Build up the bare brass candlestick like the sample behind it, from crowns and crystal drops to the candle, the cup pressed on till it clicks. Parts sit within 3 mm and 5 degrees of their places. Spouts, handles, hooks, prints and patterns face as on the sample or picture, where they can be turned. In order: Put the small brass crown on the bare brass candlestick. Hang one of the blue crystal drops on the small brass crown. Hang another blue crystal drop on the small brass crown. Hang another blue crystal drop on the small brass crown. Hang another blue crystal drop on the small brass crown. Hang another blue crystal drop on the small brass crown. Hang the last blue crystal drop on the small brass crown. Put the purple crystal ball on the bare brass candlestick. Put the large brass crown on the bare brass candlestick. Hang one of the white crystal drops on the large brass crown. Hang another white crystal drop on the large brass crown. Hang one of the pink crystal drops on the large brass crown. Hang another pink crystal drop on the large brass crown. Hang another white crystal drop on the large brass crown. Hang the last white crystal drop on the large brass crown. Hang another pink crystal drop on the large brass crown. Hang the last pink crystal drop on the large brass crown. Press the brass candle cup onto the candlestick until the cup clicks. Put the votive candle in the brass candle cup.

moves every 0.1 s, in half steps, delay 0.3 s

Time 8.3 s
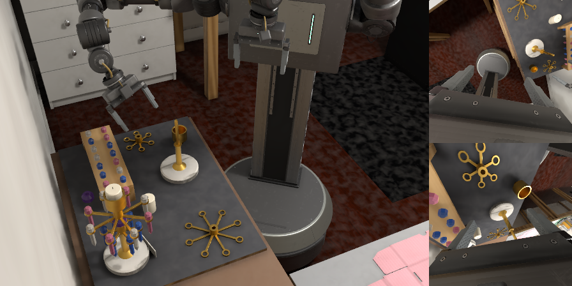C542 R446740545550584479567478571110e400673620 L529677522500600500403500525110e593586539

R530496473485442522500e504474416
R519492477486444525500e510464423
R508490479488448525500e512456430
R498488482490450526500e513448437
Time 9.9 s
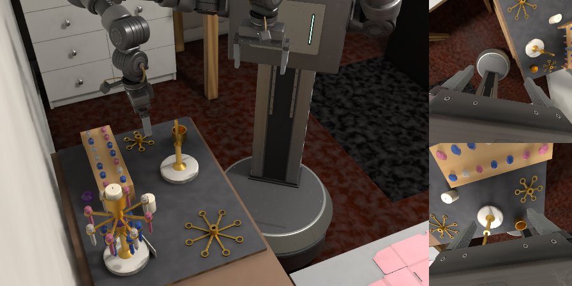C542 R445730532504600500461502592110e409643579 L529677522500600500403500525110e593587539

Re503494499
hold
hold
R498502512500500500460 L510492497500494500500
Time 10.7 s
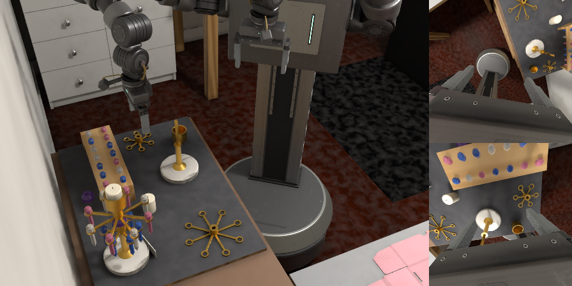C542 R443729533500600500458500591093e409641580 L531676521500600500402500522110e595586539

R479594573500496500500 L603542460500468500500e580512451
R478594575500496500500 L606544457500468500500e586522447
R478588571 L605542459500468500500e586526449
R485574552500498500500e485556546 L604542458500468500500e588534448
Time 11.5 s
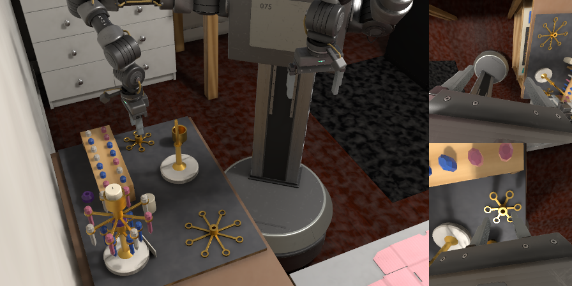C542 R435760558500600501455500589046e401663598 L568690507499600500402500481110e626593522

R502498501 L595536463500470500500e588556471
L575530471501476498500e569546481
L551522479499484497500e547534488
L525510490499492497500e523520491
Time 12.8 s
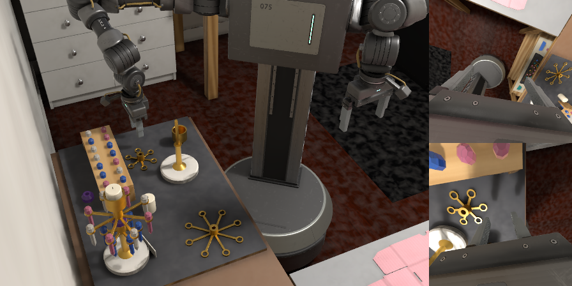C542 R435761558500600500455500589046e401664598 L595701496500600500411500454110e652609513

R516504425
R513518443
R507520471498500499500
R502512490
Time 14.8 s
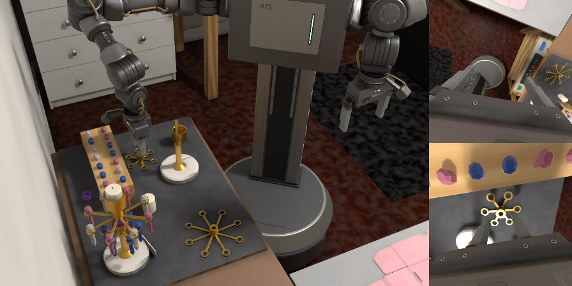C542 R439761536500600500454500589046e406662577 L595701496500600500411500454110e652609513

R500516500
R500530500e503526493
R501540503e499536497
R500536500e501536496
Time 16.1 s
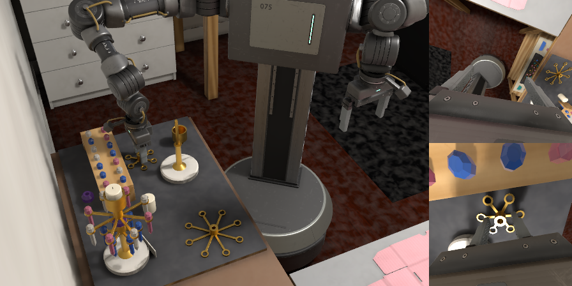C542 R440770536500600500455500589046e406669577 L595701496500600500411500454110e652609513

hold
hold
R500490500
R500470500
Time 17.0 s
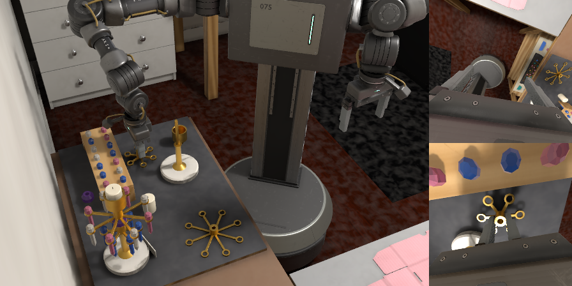C542 R439763536500600500454501589023e406664579 L595701496500600500411500454110e652609513

R503388499502496501500e510418512
R513388494e516410508
R528396489e526416493
R553410479500498500500e538416474
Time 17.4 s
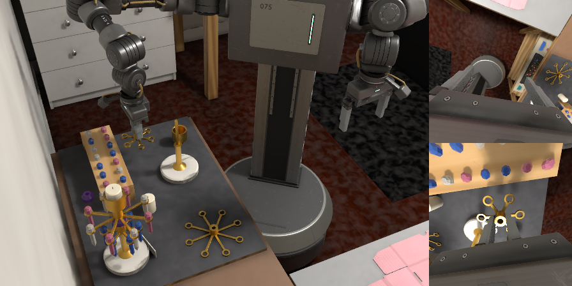C542 R440741536500600500453500588023e406650583 L595701496500600500411500454110e651609513

R576430469e550420453
R590444461500496500500e558430438
R595450459e560444433
R594458461e559456435
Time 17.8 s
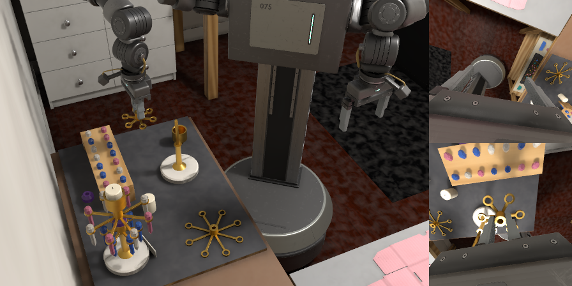C542 R446722534500600499452500587023e413634579 L595701496500600500411500454110e651609513

R591472464501498498500e559468435
R573494472e549484444
R542518484
R515526493
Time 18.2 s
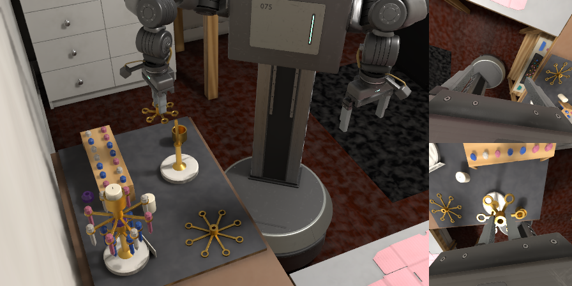C542 R465713526499600500450500587023e425624566 L595701496500600500411500454110e651609513

R501518498
hold
hold
hold
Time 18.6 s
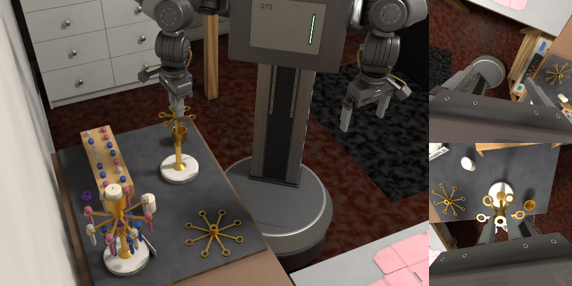C542 R473715523500600500450500586023e428625560 L595701496500600500411500454110e652609513

hold
R500500500500498500500
hold
hold
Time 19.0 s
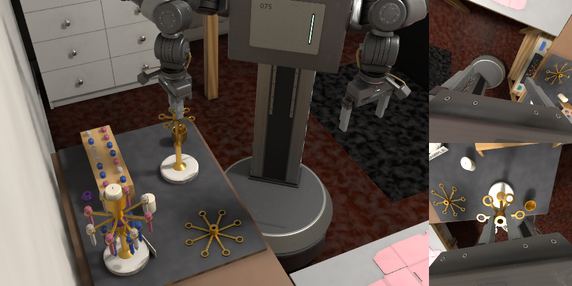C542 R473716523500600500450500586023e428625560 L595701496500600500411500454110e651609513

hold
R499502504500502500500
R493506506
R493514506
R497520503
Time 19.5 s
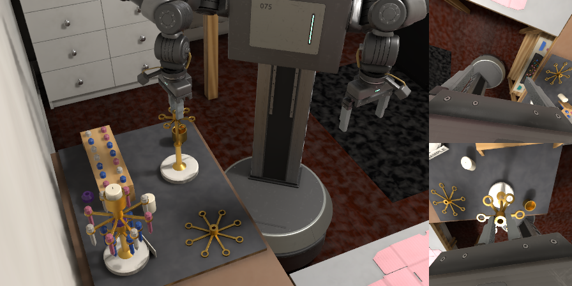C542 R472716523500600500449500586023e428626560 L595701496500600500411500454110e652609513

R500526500
R500532500
R500550500
R500568500
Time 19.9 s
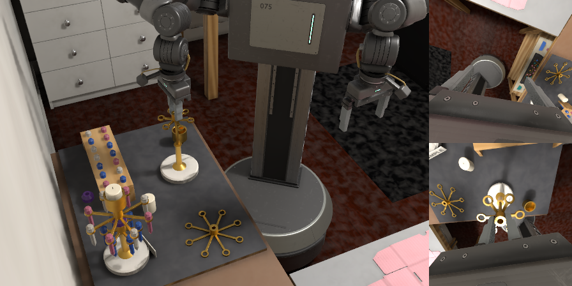C542 R472719524500600500450500586023e427628560 L595701496500600500411500454110e652609513

R500578500
R500578500e502548473
R502558501
R502538501
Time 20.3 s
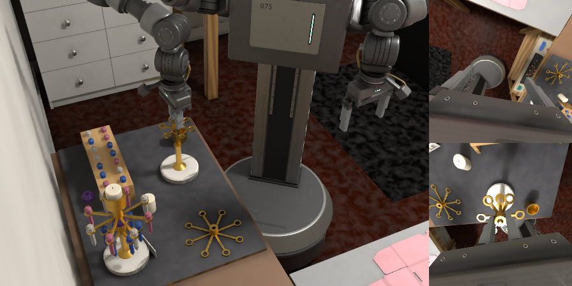C542 R472730523500600500450500586023e426636555 L595701496500600500411500454110e652609513

R502518501
R499510502500500500513
hold
hold
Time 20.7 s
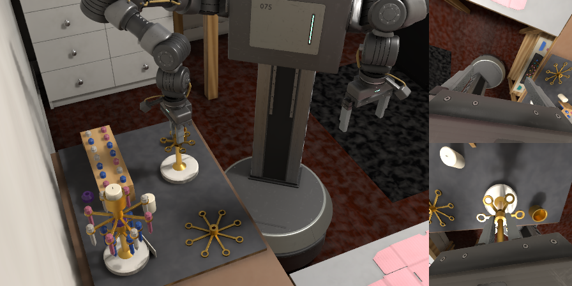C542 R472740523500600500450500586023e426642552 L595701496500600500411500454110e652609513

R500500500
hold
hold
R500482500
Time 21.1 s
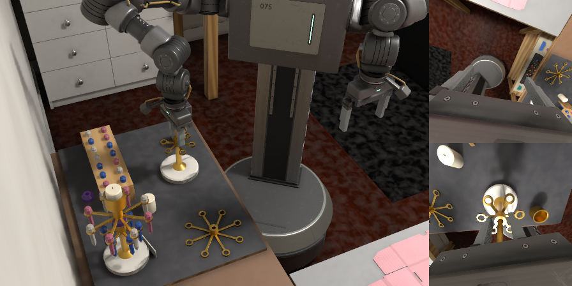C542 R472741523500600500450500586036e426642552 L595701496500600500411500454110e652609513

R496466499500500500494
R475462482500502500500
R451476464
R427494449500504500500
R415508442
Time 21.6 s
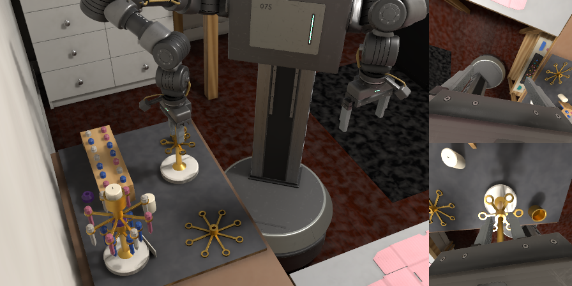C542 R470736522500600500450500587030e426639554 L595701496500600500411500454110e651609513

R410518438e492512505
R412518439499502502500
R413516437e500524489
R416518440499504502500e496538488
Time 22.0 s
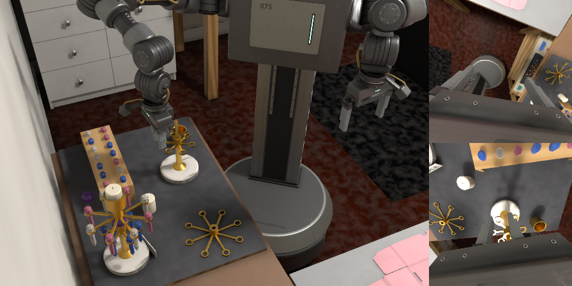C542 R455737512501600501451500587030e422641557 L595701496500600500411500454110e652609513

R422532447e500542483
R433544456498504499500e506540479
R457546471
R482540485
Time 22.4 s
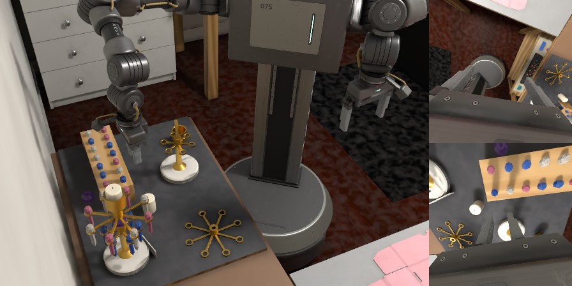C542 R438741500500600501453500588030e423647554 L595701496500600500411500454110e652609513

R497524497499500502500
hold
hold
R500500500
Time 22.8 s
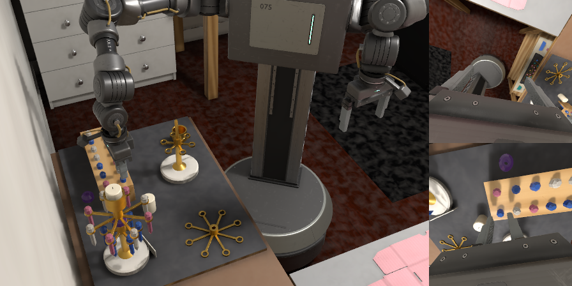C542 R433749496500600500454500589030e424653551 L595701496500600500411500454110e652609513

hold
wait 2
R500516500
R500530500
R500534500
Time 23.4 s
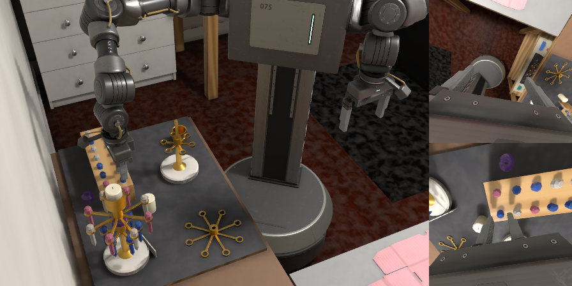C542 R433749496500600500454500589030e424653551 L595701496500600500411500454110e652609513

R500522500
R500510500
hold
hold
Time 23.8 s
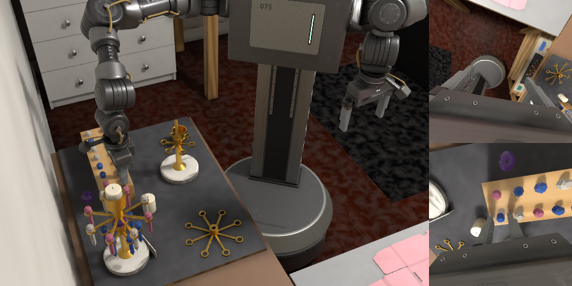C542 R433754496500600500454500589030e424656550 L595701496500600500411500454110e652609513

R500500500500500500479
R500500500
hold
hold
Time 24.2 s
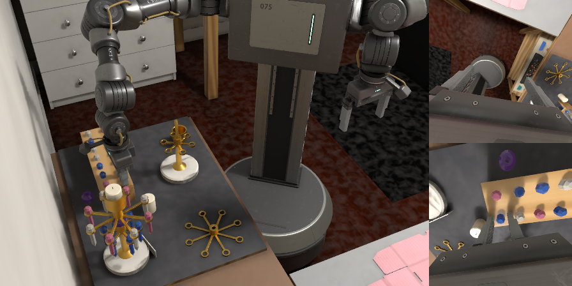C542 R433754496500600500454500589030e424656550 L595701496500600500411500454110e652609513

R500494500
R500474500
R500446500
R502414501
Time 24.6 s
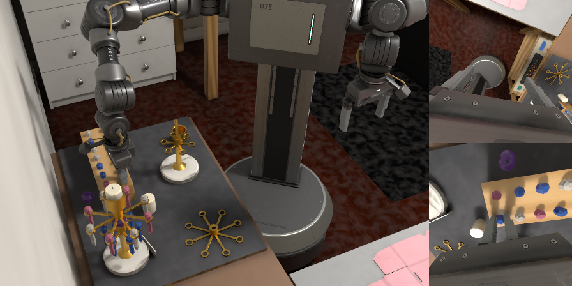C542 R433754496500600500454500589017e424656550 L595701496500600500411500454110e652609513

R504390501
R514384503
R529390507
R560418512
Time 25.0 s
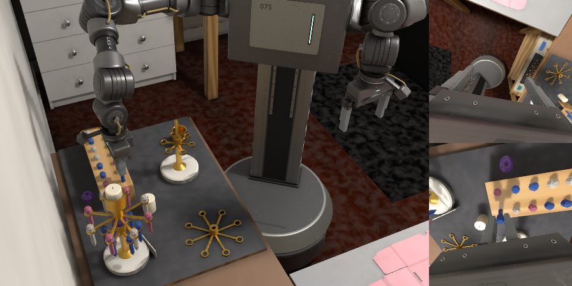C542 R433740496500600500454500589017e423648553 L595701496500600500411500454110e652609513

R586442515e524446498
R606468521e530454490
R610480525
R611490534
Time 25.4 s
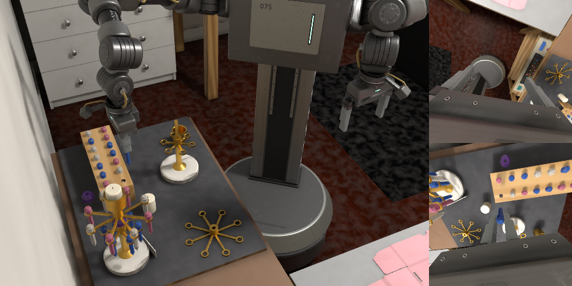C542 R443722498500600500454500589017e426637555 L595701496500600500411500454110e651609513

R608490543
R597490560
R588492574e511484500
R575502580e506488502
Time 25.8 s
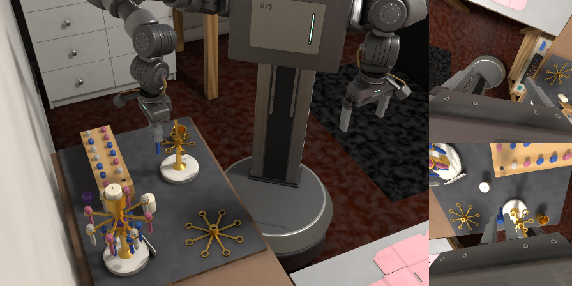C542 R464719504499600500454500589017e431632552 L595701496500600500411500454110e651609513

R565516576
R542530552
R521536525
R506528507
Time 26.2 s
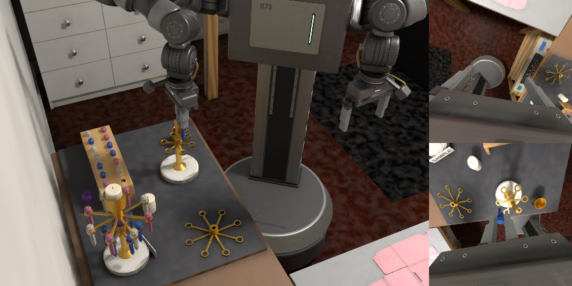C542 R480719519499600499454500589017e432630552 L595701496500600500411500454110e651609513

hold
hold
hold
hold
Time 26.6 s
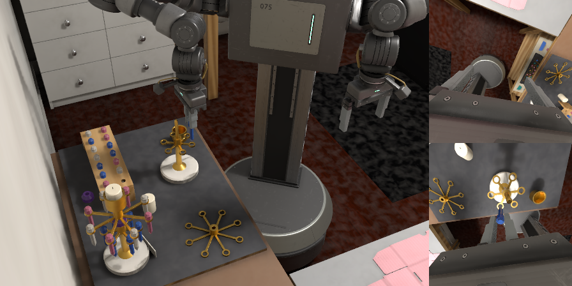C542 R482725522500600500454500589017e433633550 L595701496500600500411500454110e652609513

hold
hold
hold
R496502499
R495508496
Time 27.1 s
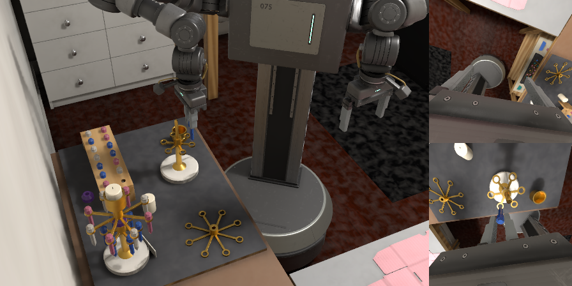C542 R482724522500600500454500589017e432633550 L595701496500600500411500454110e652609513

R494516498
R498526499
R500532500
R502538501
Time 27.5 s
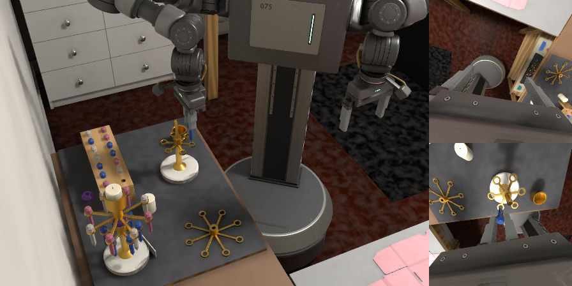C542 R482726522500600500454500589017e432634550 L595701496500600500411500454110e652609513

R500550500
R500560500
R500552500e501530485
R500534500
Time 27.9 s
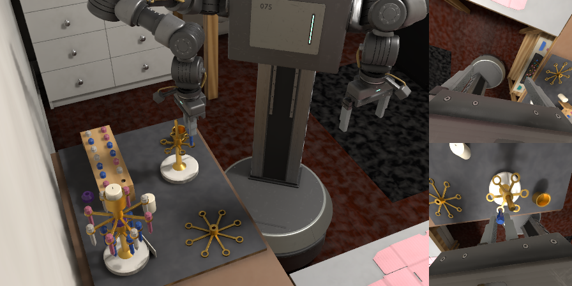C542 R482733522500600500454500589017e432640547 L595701496500600500411500454110e652609513

R500516500
R499508502500500500510
hold
hold
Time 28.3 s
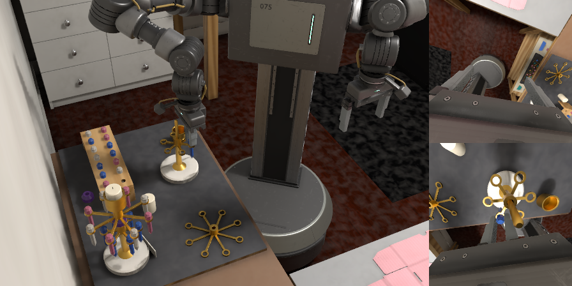C542 R482741522500600500454500589017e432645545 L595701496500600500411500454110e652609513

R500500500
hold
hold
R502482501
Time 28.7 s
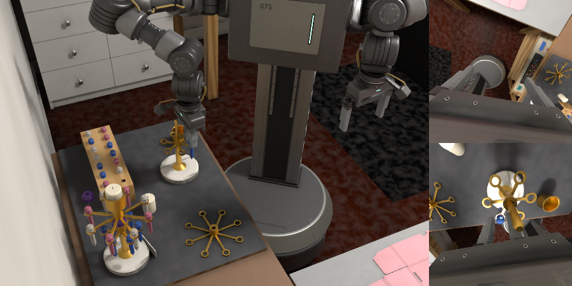C542 R481742522500600500454500589027e432645545 L595701496500600500411500454110e652609513

R500462500500500500503
R500430500
R499410502
R494392500
R480396501e494426549
R448428502e483436562
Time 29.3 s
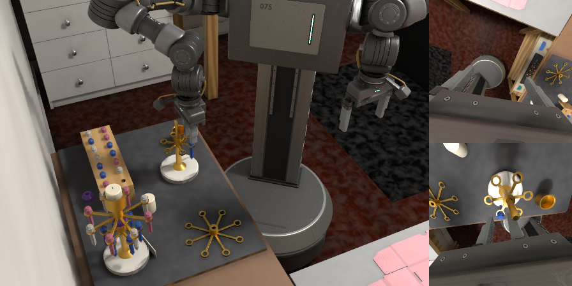C542 R482733522500600500454500589030e432637548 L595701496500600500411500454110e652609513

R418468503e464468566
R401516503e450512554
R398544504
R398562504
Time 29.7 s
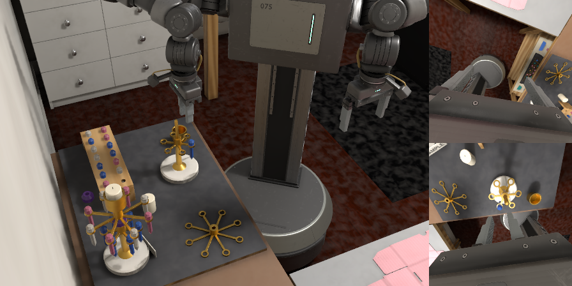C542 R475716522500600500454500589030e428626560 L595701496500600500411500454110e652609513

R402564504
R404562504
R402560504
R402560504
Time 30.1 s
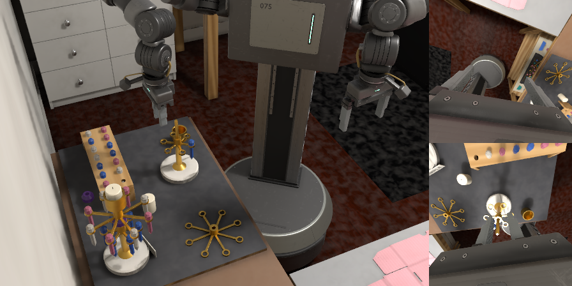C542 R456724523501600500454500589030e418635568 L595701496500600500411500454110e652609513

R402562504
R407560503
R413556503
R440548501
